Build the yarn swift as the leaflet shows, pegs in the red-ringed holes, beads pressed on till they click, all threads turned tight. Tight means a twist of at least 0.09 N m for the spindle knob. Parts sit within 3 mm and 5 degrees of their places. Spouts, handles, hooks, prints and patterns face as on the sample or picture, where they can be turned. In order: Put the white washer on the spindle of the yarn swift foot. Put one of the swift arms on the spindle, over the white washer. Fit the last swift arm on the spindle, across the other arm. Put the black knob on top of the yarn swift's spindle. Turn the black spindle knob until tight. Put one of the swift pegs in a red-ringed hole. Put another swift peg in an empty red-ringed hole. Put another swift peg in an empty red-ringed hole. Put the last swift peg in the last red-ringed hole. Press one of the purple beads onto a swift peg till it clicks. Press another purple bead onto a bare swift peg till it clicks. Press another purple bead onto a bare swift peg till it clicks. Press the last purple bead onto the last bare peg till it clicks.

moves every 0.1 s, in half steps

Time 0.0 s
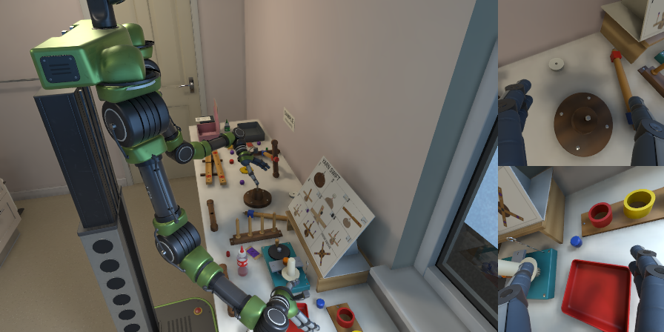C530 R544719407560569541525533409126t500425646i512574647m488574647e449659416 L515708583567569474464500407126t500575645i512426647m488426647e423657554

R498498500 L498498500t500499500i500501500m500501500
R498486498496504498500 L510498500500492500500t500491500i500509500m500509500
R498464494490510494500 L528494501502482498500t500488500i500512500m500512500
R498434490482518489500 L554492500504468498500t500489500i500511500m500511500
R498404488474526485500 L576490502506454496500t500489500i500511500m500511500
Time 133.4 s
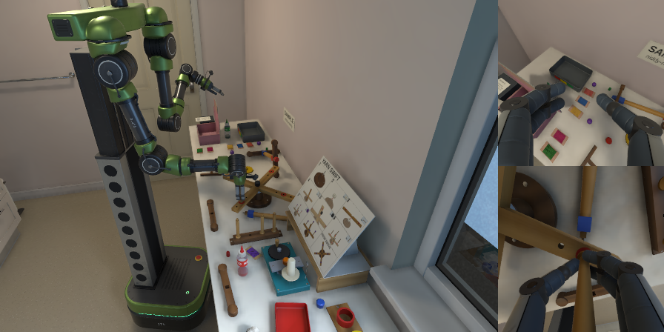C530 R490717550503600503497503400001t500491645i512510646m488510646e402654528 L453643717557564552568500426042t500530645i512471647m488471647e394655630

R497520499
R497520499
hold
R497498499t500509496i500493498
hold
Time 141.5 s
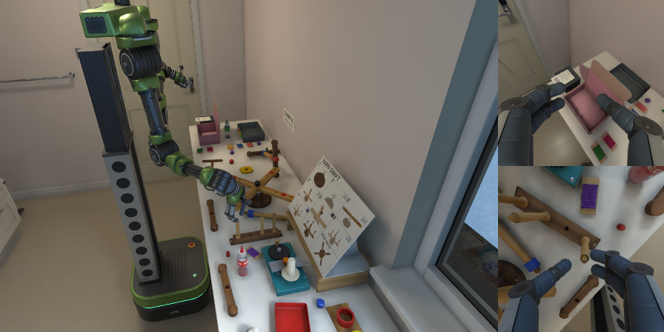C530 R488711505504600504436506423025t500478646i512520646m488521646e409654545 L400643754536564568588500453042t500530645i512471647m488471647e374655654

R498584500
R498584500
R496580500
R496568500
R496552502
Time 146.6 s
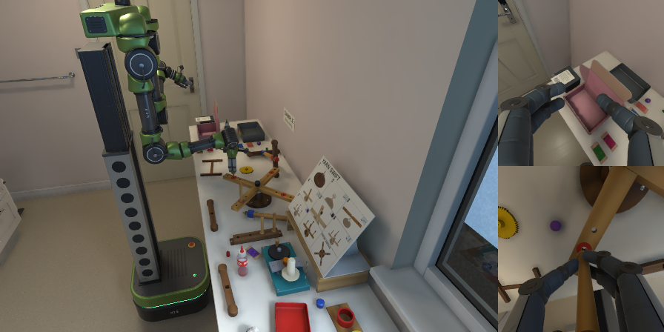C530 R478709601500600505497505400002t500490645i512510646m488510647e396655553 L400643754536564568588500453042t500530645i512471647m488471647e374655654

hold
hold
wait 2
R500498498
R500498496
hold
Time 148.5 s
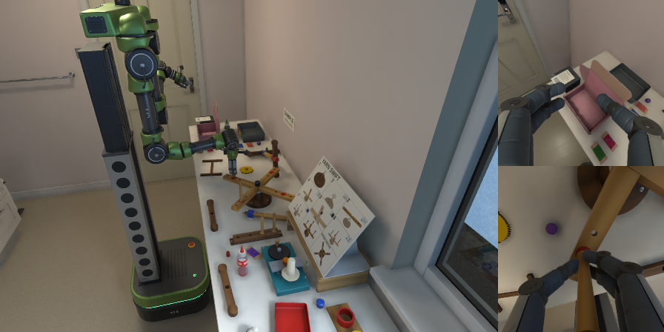C530 R478713601502600500497500400002t500490645i512510646m488510647e396655553 L400643754536564568588500453042t500530645i512471647m488471647e374655654

R494514500496500492500
R496514500
R498518498
R500520498
R500498496
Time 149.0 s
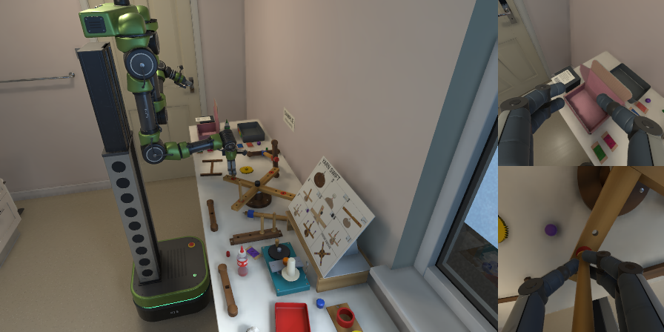C530 R478715602505600498497498400001t500491644i512510645m488509646e395655552 L400643755536564568588500453042t500530645i512471647m488471647e374655654

hold
hold
hold
hold
hold
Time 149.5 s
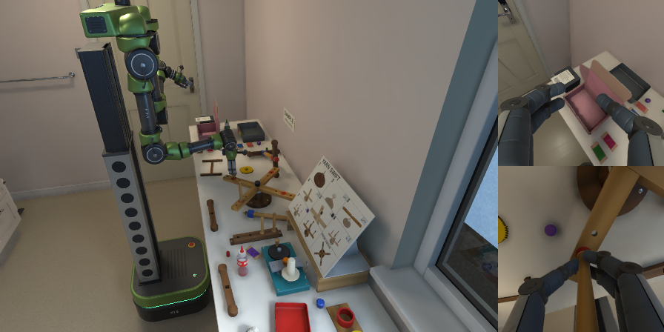C530 R478714601505600498497498400002t500491645i512510646m488509646e395655552 L400643754536564568588500453042t500530645i512471647m488471647e374655654

R500486496502500506500
R502472494504500510500
R504472494
R502482496
hold
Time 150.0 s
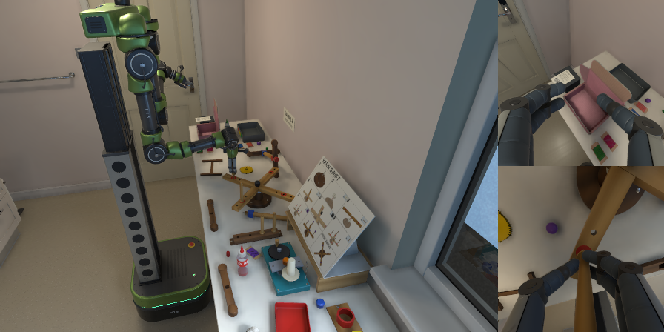C530 R478711601501600500497500400002t500491645i512510646m488509646e396655553 L400643754536564568588500453042t500530645i512471647m488471647e374655654

hold
hold
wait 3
R498500500
hold
hold
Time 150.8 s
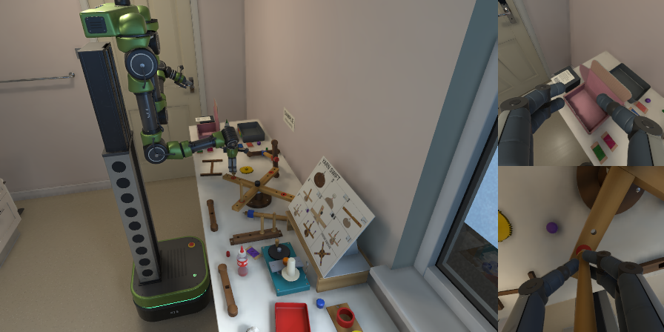C530 R478711601501600499497500400002t500491645i512510646m488509646e397655553 L400643754536564568588500453042t500530645i512471647m488471647e374655654

hold
hold
R496502496504500504500
R496506496506500506500
R496510496506500506500
R498512498
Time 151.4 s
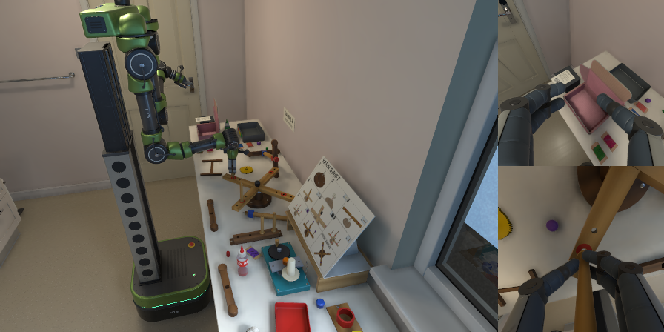C530 R478712601498600502497502400002t500491645i512510646m488509646e397655553 L400643754536564568588500453042t500530645i512471647m488471647e374655654

R498514498
R496514500498500496500
R494514500496500492500
R492512502496500490500
R494512500
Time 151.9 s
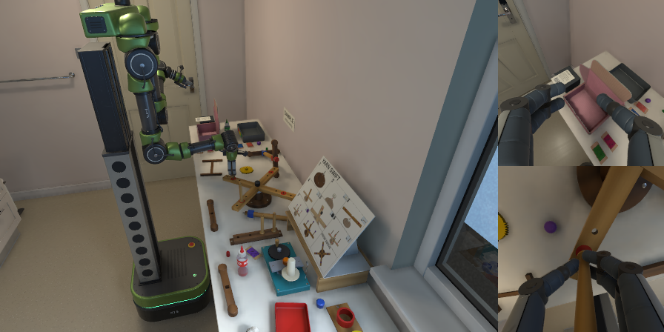C530 R477715601501600501497501400002t500491645i512510646m488509646e396655553 L400643754536564568588500453042t500530645i512471647m488471647e374655654

R496514500
R498516498
R500518498
R500518498
R500520498
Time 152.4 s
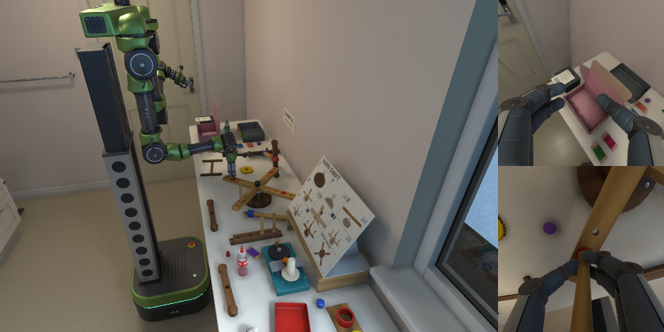C530 R477717601502600500497500400001t500491645i512510646m488509646e395655552 L400643754536564568588500453042t500530645i512471647m488471647e374655654

R498520498
R498522498
R498518498
R498514498
R498500498
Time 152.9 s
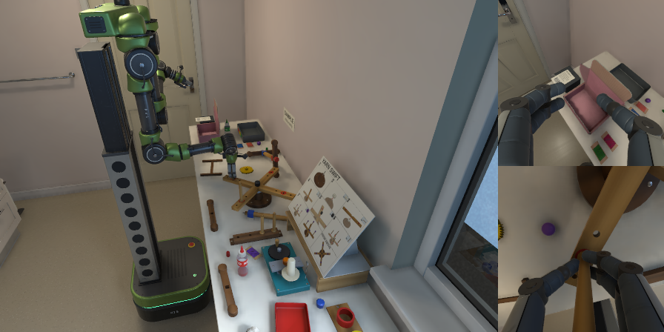C530 R477719601503600500497501400001t500491644i512510645m488509646e395655553 L400643754536564568588500453042t500530645i512471647m488471647e374655654

hold
hold
hold
hold
hold
R500496496502500506500t500507497i500495498m500494497
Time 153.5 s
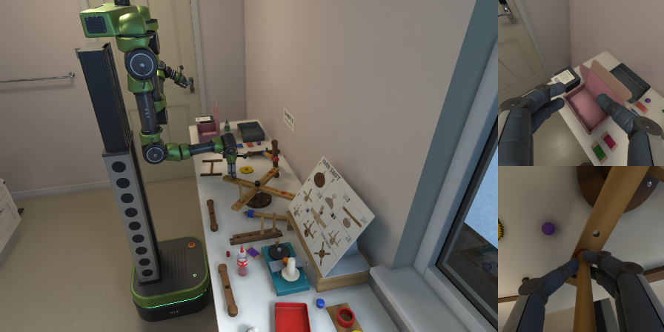C530 R477718601502600500497500400001t500491644i512510646m488509646e395655553 L400643754536564568588500453042t500530645i512471647m488471647e374655654

R502488494504500510500t500500499i500501500m500500499
Rt500491501i500508501m500509500
R502492496502500506500t500487501i500511501m500512500
Rt500487501i500511501m500512501
R498498498t500492500i500508500m500509500
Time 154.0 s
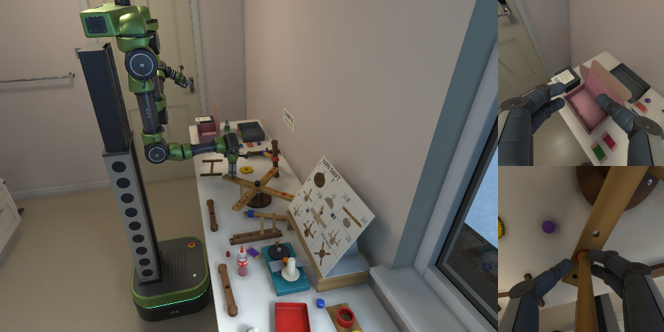C530 R478717600497600502497502400025t500479645i512521647m488520647e397655553 L400643754536564568588500453042t500530645i512471647m488471647e374655654

Rt500497500i500503500m500503500
hold
hold
R498488500t500499500
R498474500
R498454500m500501500
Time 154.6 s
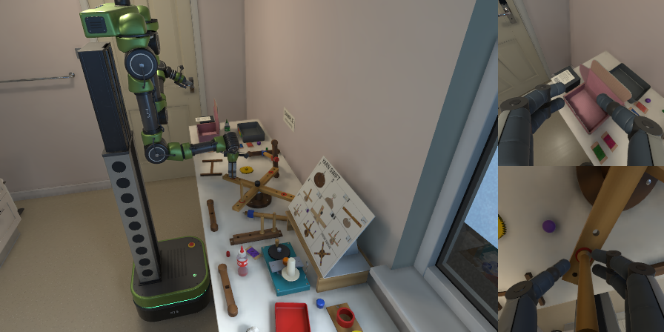C530 R478716601497600502497502400029t500476645i512522647m488522646e397655553 L400643754536564568588500453042t500530645i512471647m488471647e374655654

R498434498
R500406498
R500384496500500498500
R504384486500502498500
R509398470500504498500
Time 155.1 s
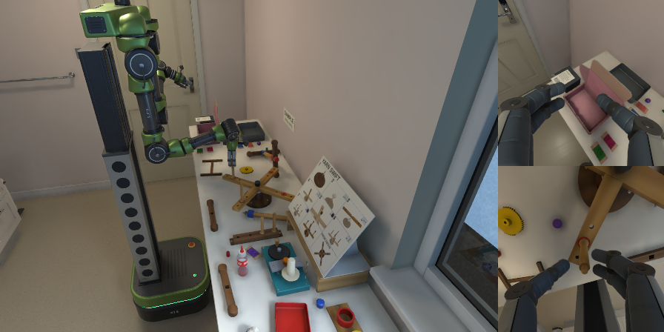C530 R478697600498600502496502400029t500476645i512522647m488523646e398655554 L400643754536564568588500453042t500530645i512471647m488471647e374655654

R523424440500510500500
R536446409502516500500
R548460379502520500500
R555468361502522500500
R559474351500524498500
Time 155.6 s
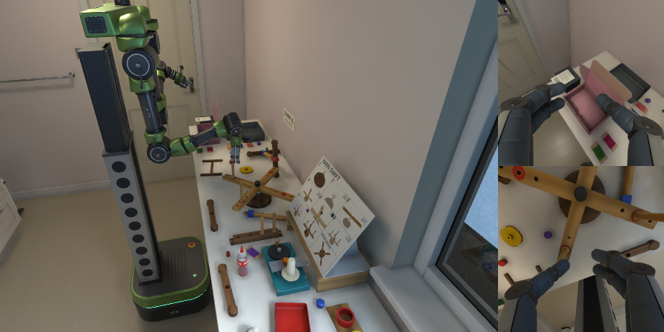C530 R486684582499600504486504401030t500476645i512522647m488523646e402655554 L400643754536564568588500453042t500530645i512471647m488471647e374655654

R559482347500526498500
R559490347500526498500
R559498347500526500500
R561512347500526498500
R559526349500524498500
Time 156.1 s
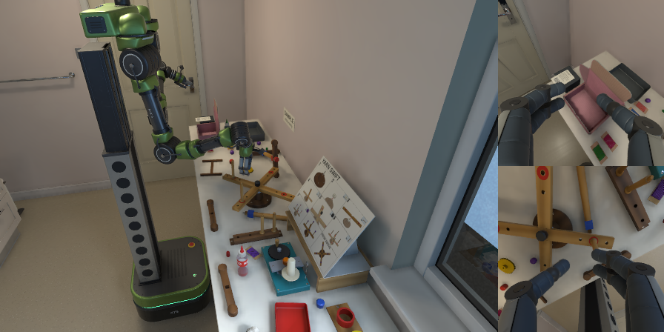C530 R499683550500600505468505406030t500476645i512522647m488523646e413654550 L400643754536564568588500453042t500530645i512471647m488471647e374655654

R557550357500524498500
R553568363498522498500
R550580371498522498500
R546582379498520498500
R540574399500518498500
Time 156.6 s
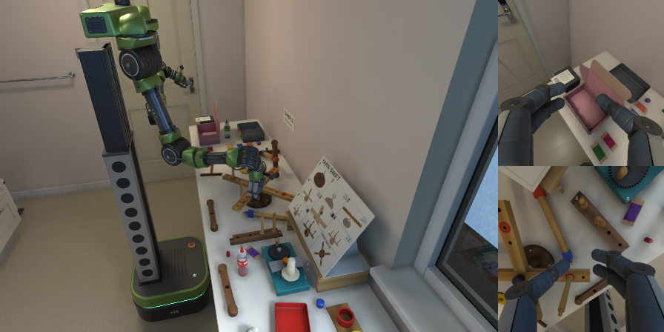C530 R510696522502600506453506412030t500476645i512522647m488523646e424651541 L400643754536564568588500453042t500530645i512471647m488471647e374655654

R531560421500514498500
R519538452
R508518476498504498500
hold
hold
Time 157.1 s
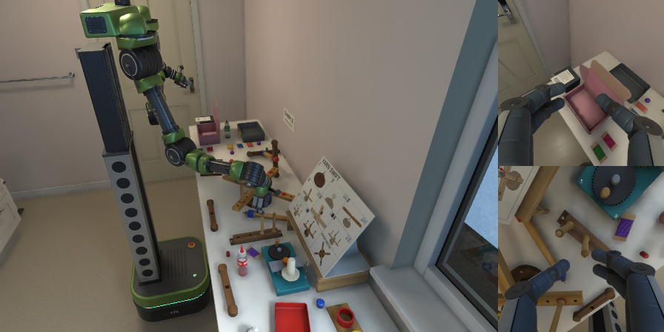C530 R515704511503600506447506415030t500476645i512522647m488523646e429648536 L400643754536564568588500453042t500530645i512471647m488471647e374655654

hold
hold
hold
R498520500t500502500i500498500m500498500
R498544502t500504499i500496499m500497499
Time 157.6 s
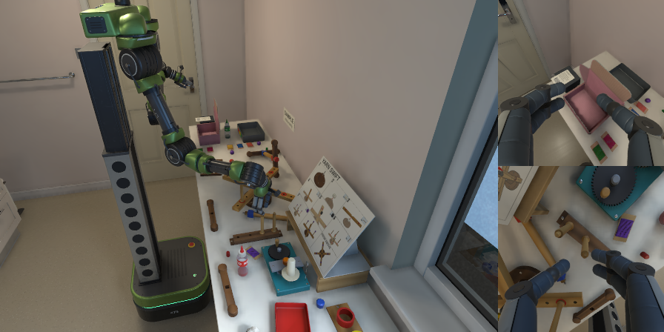C530 R515706511503600505447506415028t500477645i512522647m488522646e429649536 L400643754536564568588500453042t500530645i512471647m488471647e374655654

R498566502t500502500i500499500m500498500
R498576502t500505499i500496499m500496499
R496582502t500500501i500501501m500500501
R496584502
R496580502
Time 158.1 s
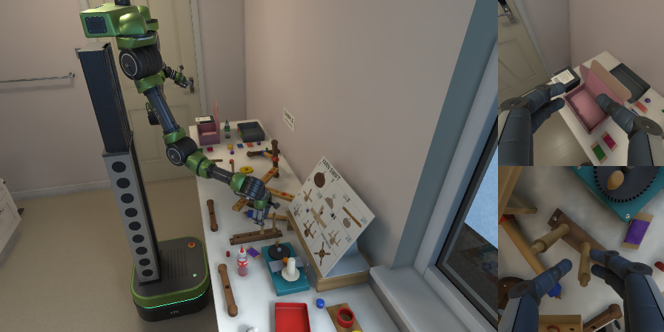C530 R515722512503600506447506415024t500479646i512520647m488521647e430648536 L400643754536564568588500453042t500530645i512471647m488471647e374655654

R498572502t500499500i500501500
R498558502
R496544502
R498526500
hold
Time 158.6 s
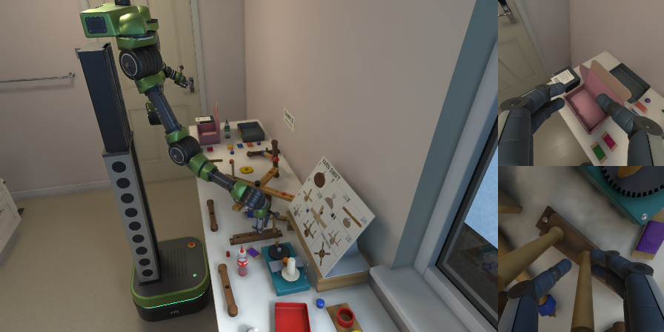C530 R515733512503600505447506415025t500478645i512521647m488521647e434646534 L400643754536564568588500453042t500530645i512471647m488471647e374655654

R498502500
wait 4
R498498502
hold
hold
Rt500505500i500495500m500494500
hold
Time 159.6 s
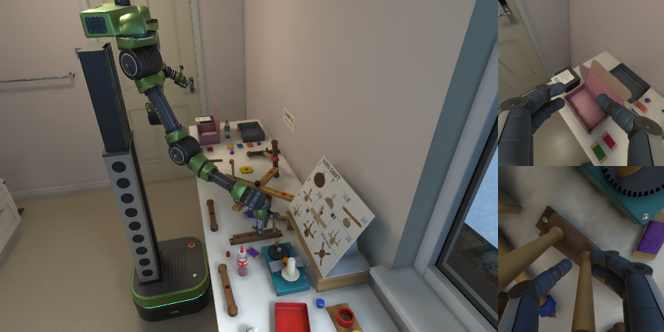C530 R515733512503600505447506415021t500480646i512519647m488519647e434646534 L400643754536564568588500453042t500530645i512471647m488471647e374655654

Rt500505500i500495500m500494500
Rt500505500i500494500m500494500
Rt500505500i500495500m500494500
Rt500505500i500494500m500494500
Rt500505500i500494500m500494500
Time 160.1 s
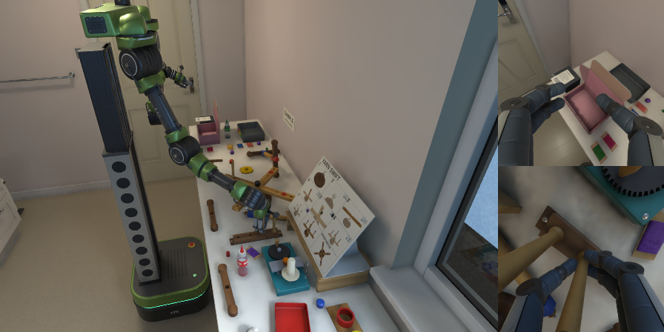C530 R514733512503600505447506415007t500488646i512512647m488511647e434646534 L400643754536564568588500453042t500530645i512471647m488471647e374655654

Rt500505500i500494500m500494500
Rt500502499i500498499m500497499
Rt500506497i500496497m500495497
Rt500509495i500493496m500492496
hold
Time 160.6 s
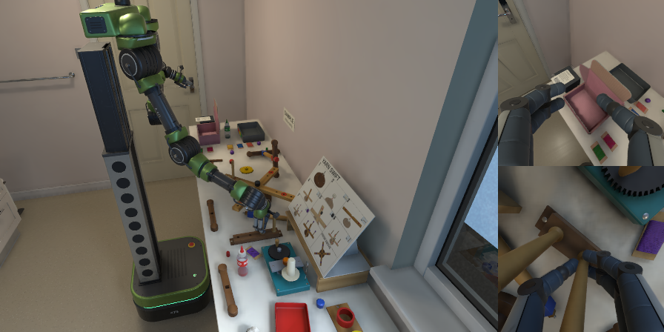C530 R514733512503600505447506415003t500490645i512511646m488509647e434646534 L400643754536564568588500453042t500530645i512471647m488471647e374655654

R500492500t500509496i500492497
R498482500m500492497
R498468502
R498454502
R502444510500498500500
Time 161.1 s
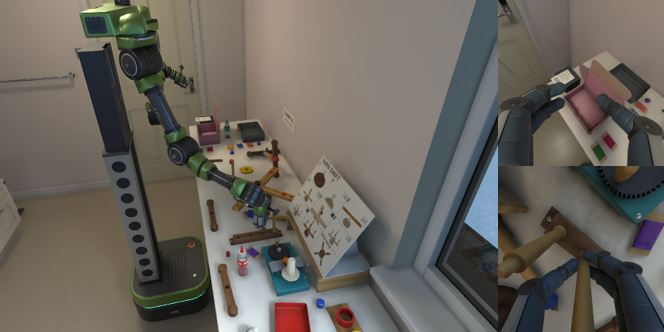C530 R515728512503600505447506415002t500490645i512510646m488508647e432647535 L400643754536564568588500453042t500530645i512471647m488471647e374655654

R506438526500496500500
R515436554500490500500
R524434582500484500500
R532434603500478500500
R534434617500476500500
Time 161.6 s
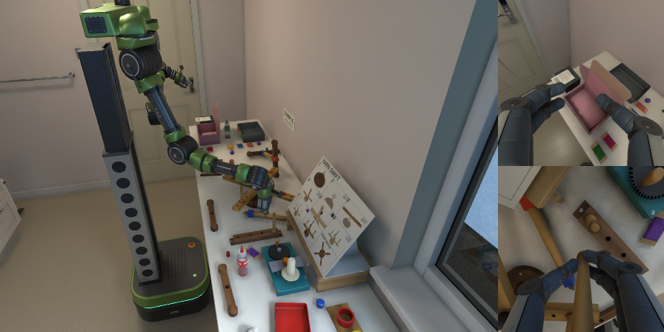C530 R519715526503600505456506410002t500490645i512510646m488508647e431649540 L400643754536564568588500453042t500530645i512471647m488471647e374655654

R536434625500474500500
R538432629500474500500
R538432629502474500500
R538432629502474500500
R540432627502474500500
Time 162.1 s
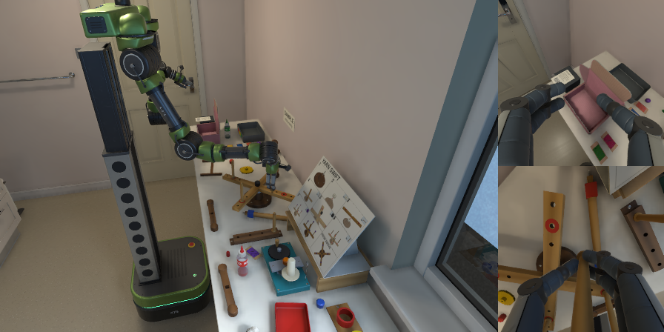C530 R528701553502600505473506404002t500490645i512510646m488508647e436647547 L400643754536564568588500453042t500530645i512471647m488471647e374655654

R540432629502474500500
R538432627500474500500
R536434623500476500500
R532442609500478500500
R526452590502482500500
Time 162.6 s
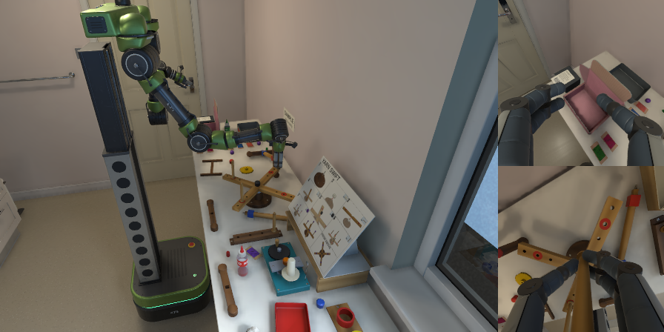C530 R536688578500600505491505401002t500490645i512510646m488508647e447642555 L400643754536564568588500453042t500530645i512471647m488471647e374655654

R517466562502488500500
R509480534
hold
hold
hold
hold
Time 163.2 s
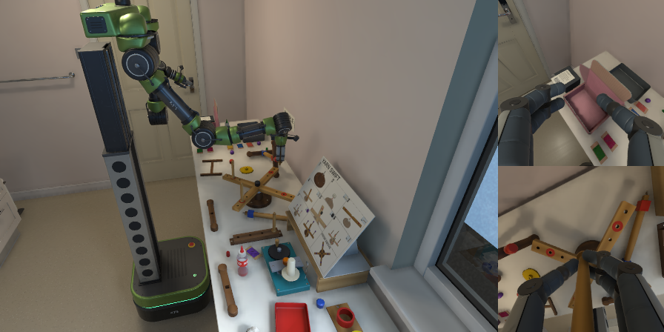C530 R538685584500600506495506400002t500490645i512510646m488508647e451639557 L400643754536564568588500453042t500530645i512471647m488471647e374655654

hold
R498498498
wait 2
R498502498 L498504498
R498514498e502514500 L498516498e500516500
R498532498e502532500 L498532498e500534500
R498550498e502548500 L498550500e500548500
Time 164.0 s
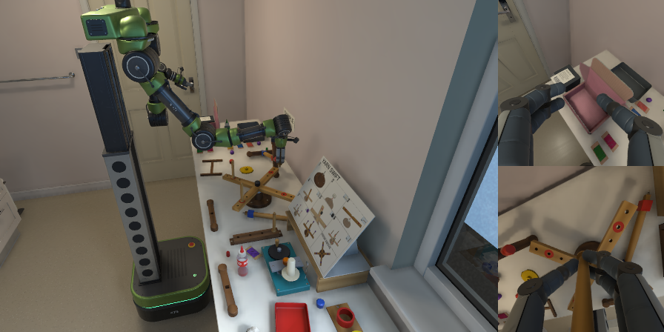C530 R538688584500600506495506400002t500490645i512510646m488508647e451641557 L400647754536564568588500453042t500530645i512471647m488471647e374657653

R498564498e500554500 L498562500e500552494
R498564500e500554500 L498564500e500554494
R498558500t500507498i500491497e500554500 L498560498e500554496
R498550500e502554500 L496552498e500554500
R498550498e502552500 L496550500e500554502
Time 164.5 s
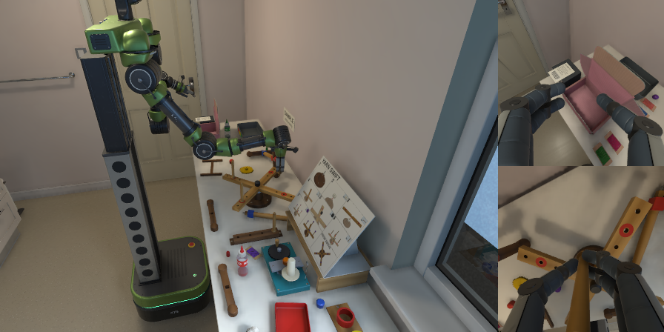C530 R538701584500600506495506400002t500490645i512510647m488508647e451653557 L400659754536564568588500453042t500530645i512471647m488471647e374668652

R498548498e502552500 L496548500e500554504
R498538498e504550500 L498538500e498554510
hold
hold
hold
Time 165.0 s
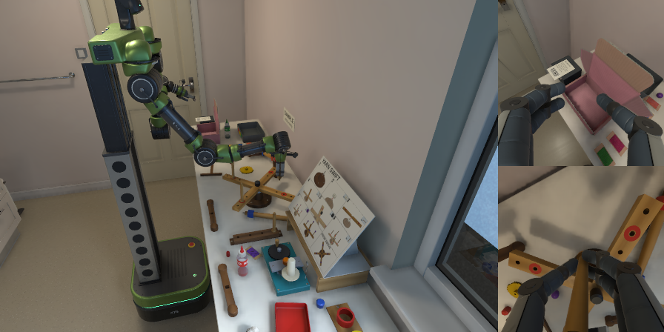C530 R538707584500600506495506400002t500489645i512510647m488508647e451662557 L400665754536564568588500453042t500530645i512471647m488471647e374677654

hold
R490500520500494500500
R485500542500486498500
R475500574500478498500
R468500595500474498500
R462504609500470500500
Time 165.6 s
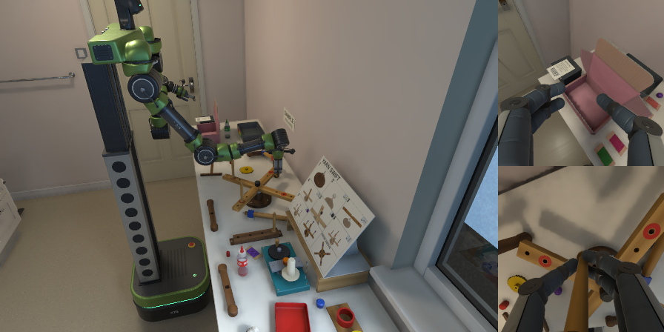C530 R535707594500600506505506400002t500490645i512510647m488508647e450662561 L400665754536564568588500453042t500530645i512471647m488471647e374677654

R462510609500470500500
R468514595502474500500
R473516575502478500500
R483512546
hold
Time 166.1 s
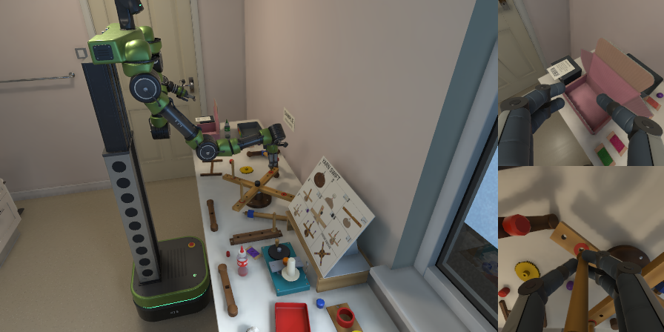C530 R529710613499600506522506403002t500489645i512510647m488508647e450661568 L400665755536564568588500453042t500530645i512471647m488471647e374677654

hold
hold
hold
R498502496
R500506496502500498500
R500510494
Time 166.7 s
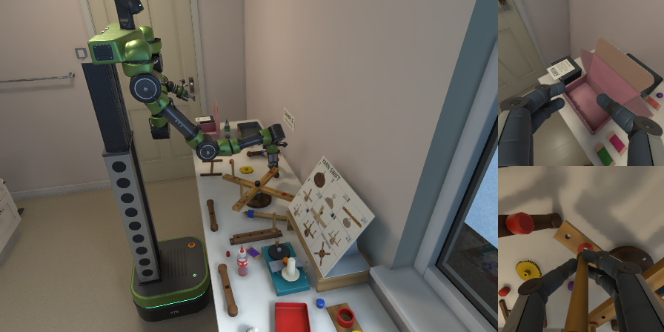C530 R528710613499600506523506403002t500489645i512510647m488508647e450661569 L400665754536564568588500453042t500530645i512471647m488471647e374677654

R500512494504500498500
R500512496
R500512498
R500512500498500500500
R500512502494500502500t500508496m500494497
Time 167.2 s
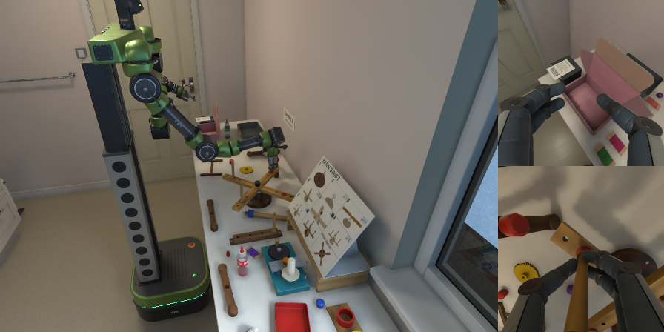C530 R529713613500600508523508403002t500490645i512510647m488508647e450661568 L400665754536564568588500453042t500530645i512471647m488471647e374677654

R500512504492500504500
R500514502492500504500
R500514500
R498514498
R498514498
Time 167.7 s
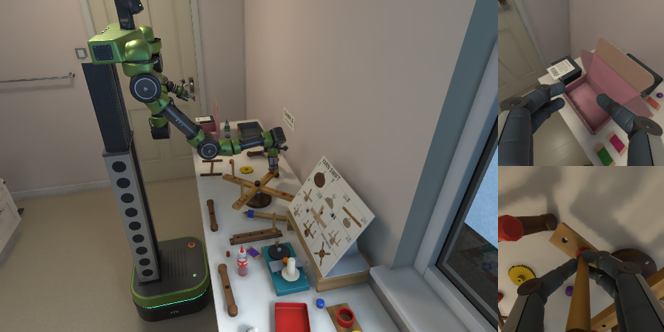C530 R529716613498600503523504403002t500490644i512510647m488508646e452660570 L400665755536564568588500453042t500530645i512471647m488471647e374677654

R498516498
R498518498
R498520498
R498522496
R496522496
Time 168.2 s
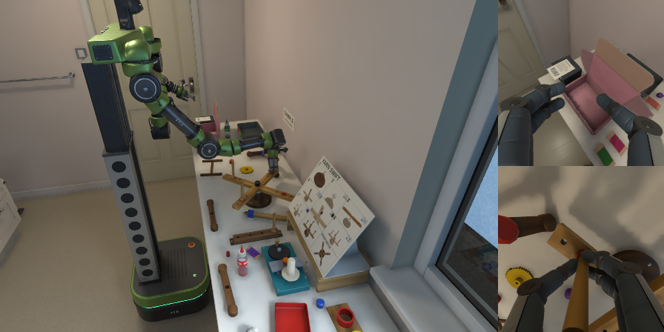C530 R529718613498600503523504403002t500490644i512510647m488508646e452659570 L400665754536564568588500453042t500530645i512471647m488471647e374677654

R496518496
R498498498
hold
hold
hold
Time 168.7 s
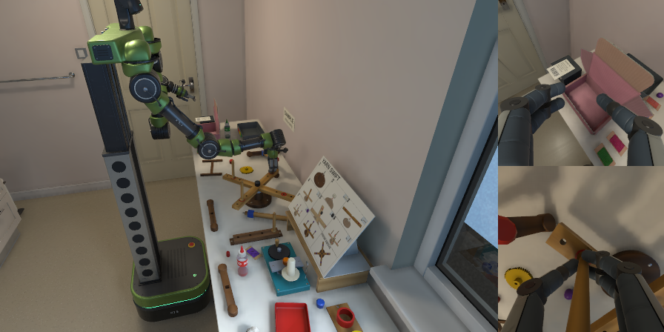C530 R529718613498600503523504403001t500490644i512509646m488508646e452659570 L400666754536564568588500453042t500530645i512471647m488471647e374677654

hold
hold
R496496496506500498500t500506498i500494497m500496498
R494490496510500496500t500502499i500498499m500498499
R494490494510500496500t500499500i500501500m500501500
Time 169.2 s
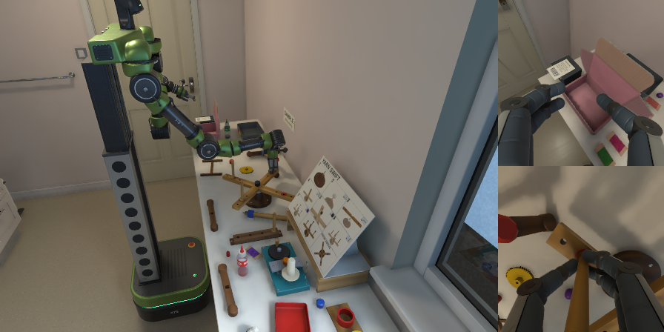C530 R529718613499600505523506403002t500490644i512510646m488508646e451660569 L400665755536564568588500453042t500530645i512471647m488471647e374677654

Rt500498500i500502500m500502500
Rt500497500i500503500m500503500
Rt500496500i500504500m500505500
Rt500490500i500512500m500513500
Rt500492501i500513500m500515501
